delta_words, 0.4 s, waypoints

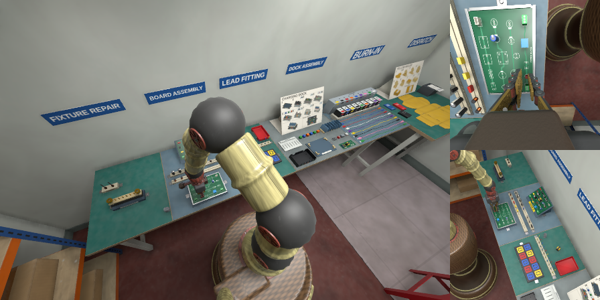R -133 869 349, 0 100 0, 38 0 -93, 14. Base. Camera 1741, 0 79 61, 100 0 0

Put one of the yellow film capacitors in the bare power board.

R left 22 up 7 away 155 tipaway 0 open 5 B500500500
